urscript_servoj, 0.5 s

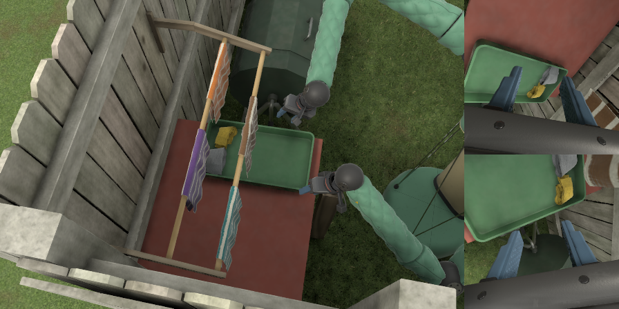R joints 118 61 -120 115 -108 79 1, 771 -402 378, 36 -27 -89, 72 -52 45, 50. L joints 60 13 -49 101 45 -97 -46, 834 -107 371, 42 -30 -86, 84 -23 49, 49. Torso joints 846. Base. Camera 1178 288 1820, -10 -40 -91, -91 41 -8
servoj([2.0537, 1.0565, -2.0922, 2.0113, -1.8829, 1.3804, 0.0255]) # right
rq_move(138) # right
servoj([1.0502, 0.2317, -0.8595, 1.7597, 0.7940, -1.6864, -0.7993]) # left
rq_move(142) # left
set_torso([0.846])
set_base([0.000, 0.000, 0.0000])

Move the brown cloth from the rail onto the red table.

servoj([2.1225, 1.0302, -2.0777, 2.0154, -1.9082, 1.4357, 0.0347]) # right
servoj([1.1610, 0.1525, -0.8729, 1.6468, 0.7911, -1.6448, -0.9028]) # left
set_torso([0.843])
set_base([0.000, 0.000, 0.0002])
